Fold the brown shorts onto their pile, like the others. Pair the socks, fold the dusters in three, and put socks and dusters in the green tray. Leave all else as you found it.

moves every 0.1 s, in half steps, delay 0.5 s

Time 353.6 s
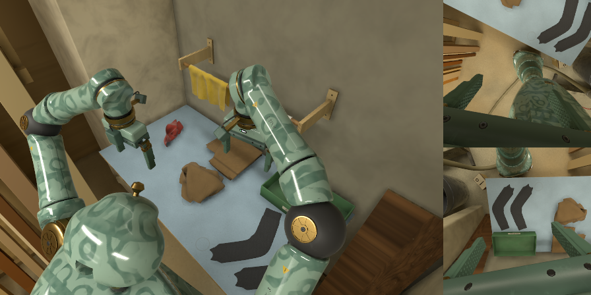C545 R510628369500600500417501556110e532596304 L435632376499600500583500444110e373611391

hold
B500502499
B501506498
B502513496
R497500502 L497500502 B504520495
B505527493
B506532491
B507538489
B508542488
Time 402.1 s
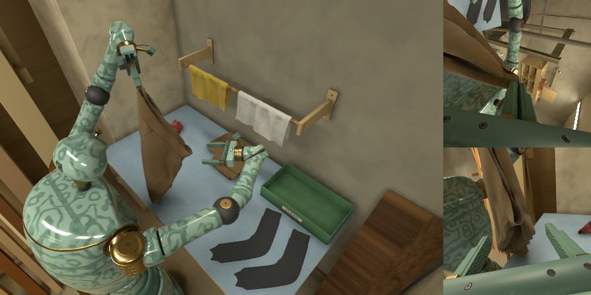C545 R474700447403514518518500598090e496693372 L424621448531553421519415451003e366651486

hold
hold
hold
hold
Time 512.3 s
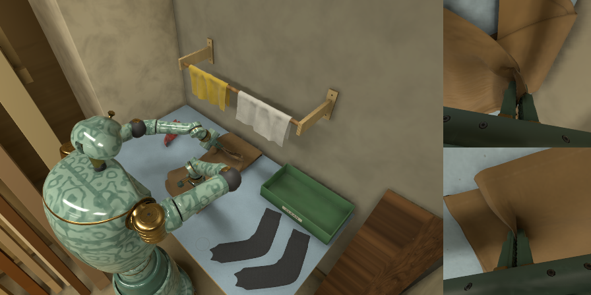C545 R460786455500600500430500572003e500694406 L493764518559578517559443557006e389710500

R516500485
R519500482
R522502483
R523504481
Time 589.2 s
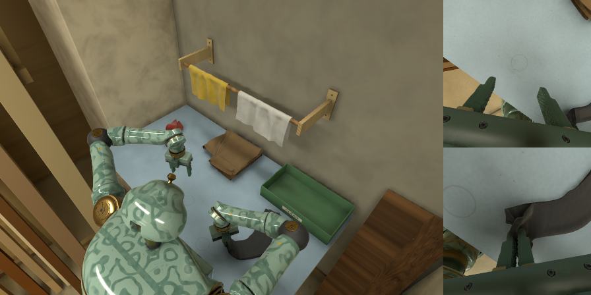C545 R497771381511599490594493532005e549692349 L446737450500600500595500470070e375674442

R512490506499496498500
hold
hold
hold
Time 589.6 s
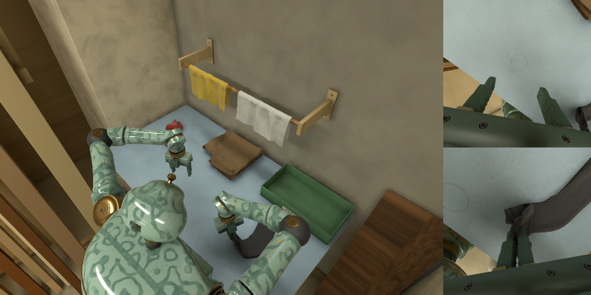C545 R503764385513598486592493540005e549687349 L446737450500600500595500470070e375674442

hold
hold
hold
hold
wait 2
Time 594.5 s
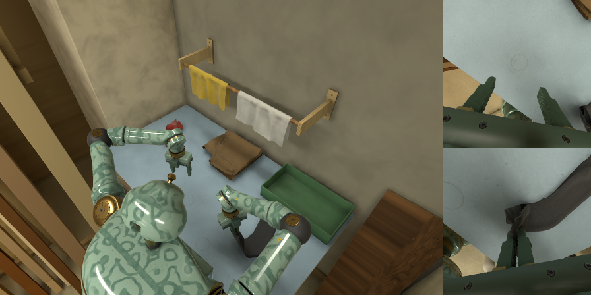C545 R506761388514598485590494544005e549683349 L446737450500600500595500470070e375674442

R538500526498486504500
R540504527499484506500
R538510526501484507500
R538516526500484510500
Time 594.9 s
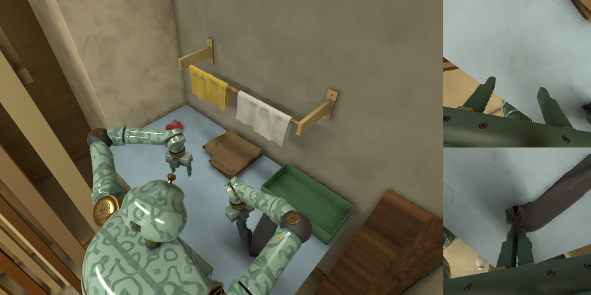C545 R515758393514597482586497551005e548680349 L446737450500600500595500470070e375674442

R538520526500484510500
R538522526502484509500
R534524524502484509500
R533524522502484509500
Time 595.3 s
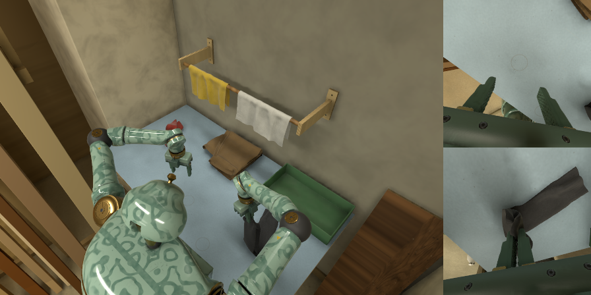C545 R524758400513597481579502561005e548681349 L446737450500600500595500469070e375674442

R533526522505484509500
R532528521505486509500
R531534519505486509500
R529536520505486509500
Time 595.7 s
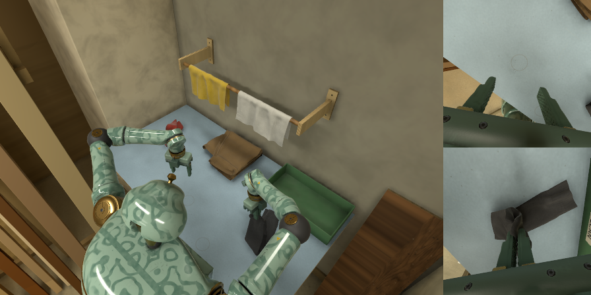C545 R531762405508598482572507569005e548684349 L446737450500600500595500470070e375674442

R528536519505486509500
R524538517503486508500
R522540515505488506500
R521540514504490505500
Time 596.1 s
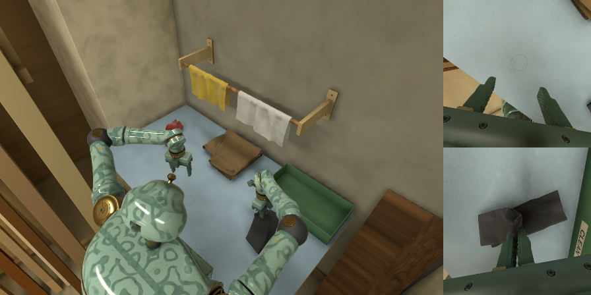C545 R539768411502599485563510577005e547692351 L446737450500600500595500470070e375674442

R517534509502492503500
R509526505502494503500
R505512503
hold
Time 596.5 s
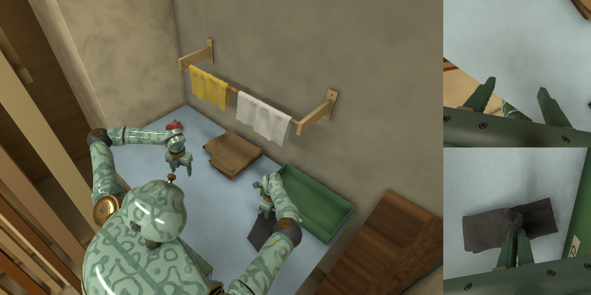C545 R544777415497599488554512583005e543700353 L446737450500600500595500470070e375674442

hold
hold
R500500497
hold
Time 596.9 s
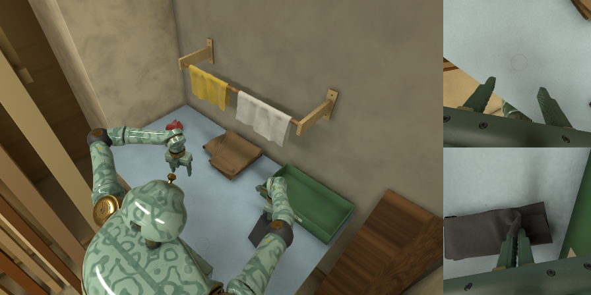C545 R547783417494599489549512586005e539705355 L446737450500600500595500470070e375674442

hold
hold
hold
hold
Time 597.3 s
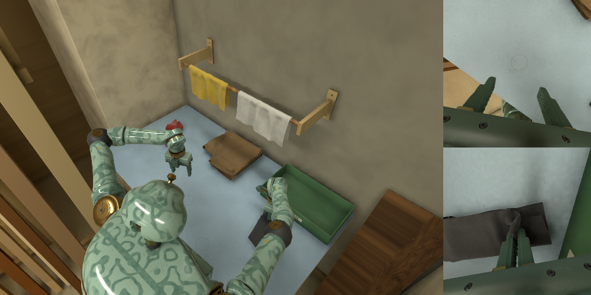C545 R547783417494599489549512586005e539705355 L446737450500600500595500470070e375674442

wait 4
R503498508503500498513
R507496515509500495521
R512488521512500493500
R517478525514500492500
R513468520511500494500
R508462514506500498503
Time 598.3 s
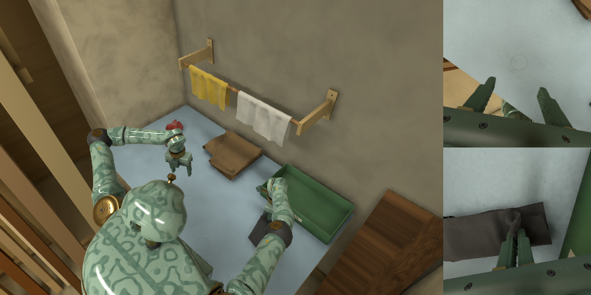C545 R548783418495599490549511586018e539705355 L446737450500600500595500470070e375674442

R503458508503498498500
R500456503502498499505
R500458497502500499500
R498460494503500498504
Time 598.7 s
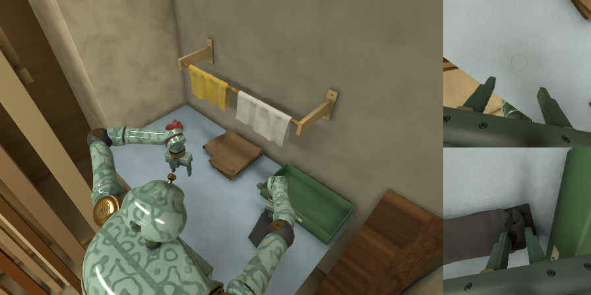C545 R550781422499600498550502587026e541704355 L446737450500600500595500470070e375674442

R494462489503498498500
R492462486503498498505
R488462482503498495500
R487464477503498495505
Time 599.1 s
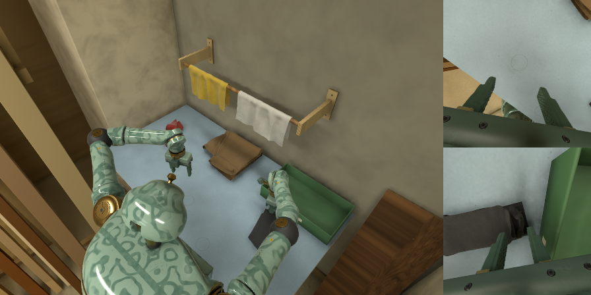C545 R551772424500600500549499587034e543698354 L446737450500600500595500470070e375674442

R483466472503498498500
R482468471503498498500
R483474475e520484474
R487482480502498499500
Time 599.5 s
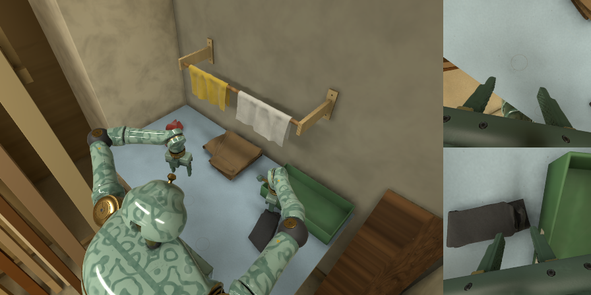C545 R550764421503600503548496588043e548691350 L446737450500600500595500470070e375674442

R493490488
R498496494500500500503
hold
hold
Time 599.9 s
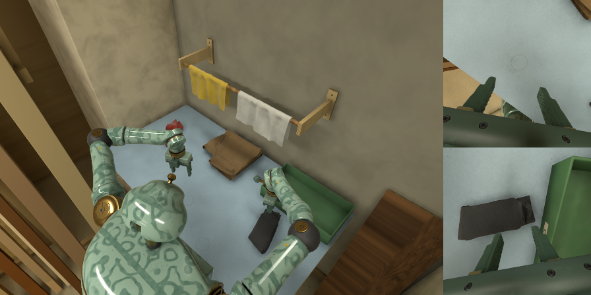C545 R546757416506600506546492588048e554684344 L446737450500600500595500470070e375674442

hold
hold
B500503499
B502511497
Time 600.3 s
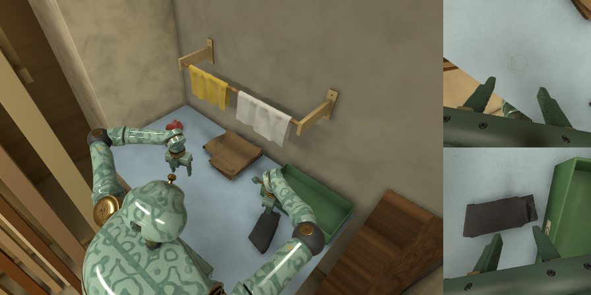C545 R545755413506600506546491588051e556683341 L446737450500600500595500470070e375674442

B504523494
B505535491
B506545489
B508551487
B509554486
B509553486
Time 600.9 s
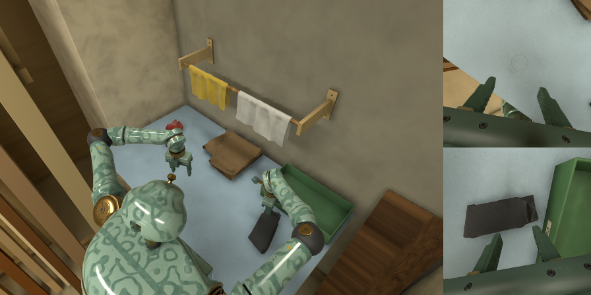C545 R544755415506600507547491588051e553683343 L445736451499600500595501469070e373674446

B508550487
B507544488
B505534491
B503523494
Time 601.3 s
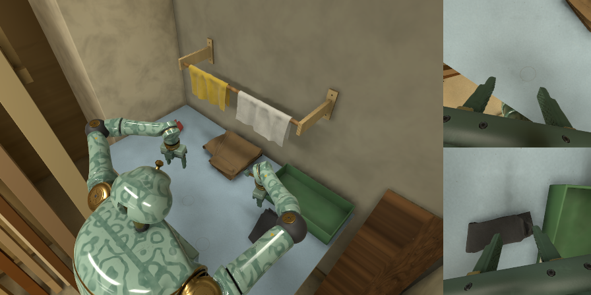C545 R535755425506600506549492587051e544683352 L438737464500600500594500466070e366674459

B501511497
hold
hold
R500498500507504505500 L508498497498494494497 B500500500
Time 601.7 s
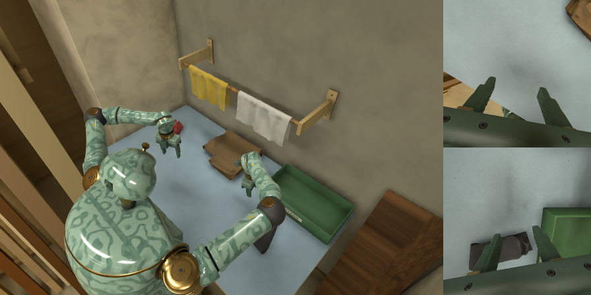C545 R525755439507600506553492585051e529683366 L429737483500600500593500462070e356674482

R498496504512506508503 L512498498497490487491
R498494504518508513500 L516498498494484479500
R500490503524512517500 L522496495493480475494
R501490502525514518500 L526496494492478473500
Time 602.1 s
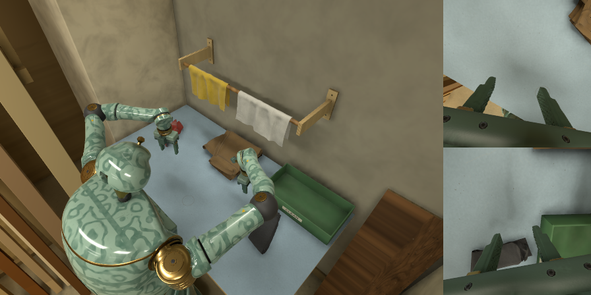C545 R523755441507600506553492584051e527683368 L427737486500600500592500461070e355674484

R500492503526514520500 L527496496492476473500
R498490504525514518500 L526496497489476473500
R500490503522514518500 L525494496487478474500
R500490503521514517500 L523494494486478476500
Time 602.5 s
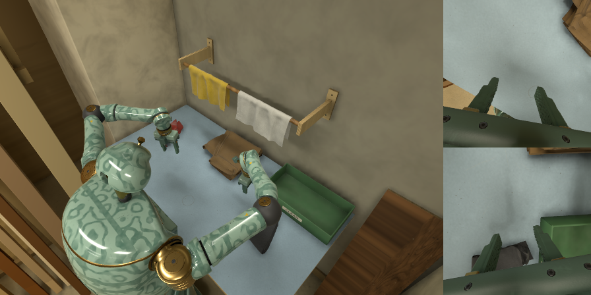C545 R523755442501599513557488581054e530685364 L430737486508600498594491468061e353676484

R501490504521516517500 L523494497486476476500
R501488504521516517500 L523494497484476477500
R501490502521516517500 L523494497484476477500
R501490502519514518500 L525494496484478480500
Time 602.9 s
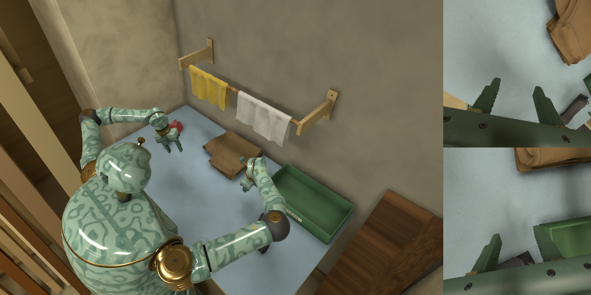C545 R523752443489594534569483571054e536691352 L436736485530595494594469488055e347682483

R501490502519514518500 L522494495481478479500
R502488503519516518500 L522494495479478481500
R501490502517516518500 L520494497479478481500
R501492502514512514500 L519494498485482484500
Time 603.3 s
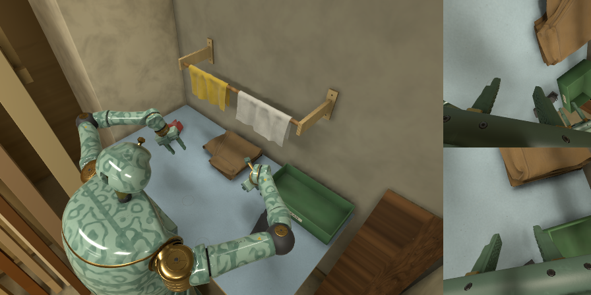C545 R523750444483587547577482561054e538695346 L441735484545589490589455506055e343684481

R501494502510508510500 L512496498490486487500
L506498498
R499498498501502502500 L502498499498498497500
R499498498
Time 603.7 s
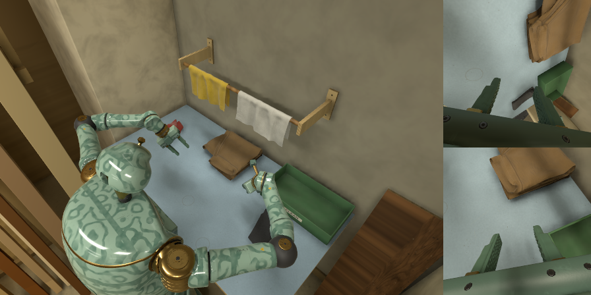C545 R523748444478575562587486548054e539702337 L446734483561578488577444530055e340688480

hold
hold
L503500498499498498500
L512498496493496495500
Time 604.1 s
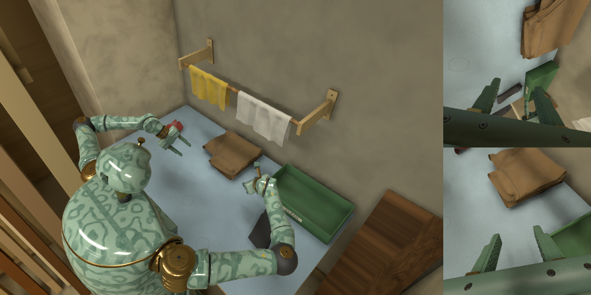C545 R524747445477570567590489543054e539703335 L449733483568573488570441540055e340688480

L525496490484490490500
L540492483476484483500
L551490480467478478500
L559486478458474472500
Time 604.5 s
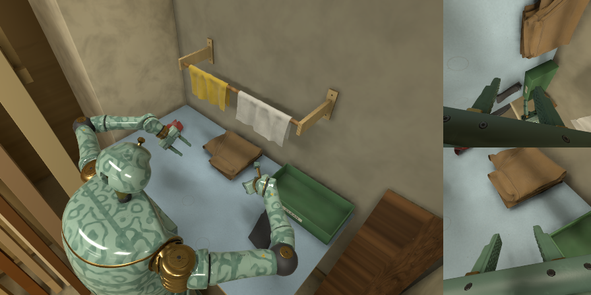C545 R523747445477570568590489542054e539703335 L449733483568572488570441540055e340688480

L564482477449470469500
L565478479440468466500
L562476484431466465500
L557476491427466463500
